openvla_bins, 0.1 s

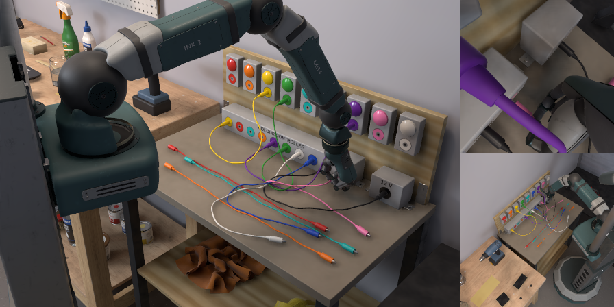R 263 76 1390, -32 45 83, 63 76 -17, 0, tips 17 39 106, 19 55 109, 6 45 63. Base. Camera 1656, -1 -86 -51

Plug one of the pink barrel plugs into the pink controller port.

128 128 128 128 128 128 0 128 129 128 128 128 128 128 128 128 128 128 128
